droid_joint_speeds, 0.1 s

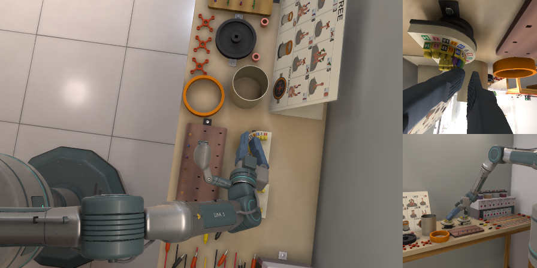R joints -9 72 73 -105 -55 55, 678 299 83, 3 80 -60, -97 16 16, 11. Torso joints 380. Base. Camera 559 135 1301, 0 13 -99, 99 13 1

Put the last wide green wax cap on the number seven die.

[0.03, -0.13, 0.23, 0.07, -0.11, -0.20, 0.88, 0.000, 0.000, 0.000, 0.00]
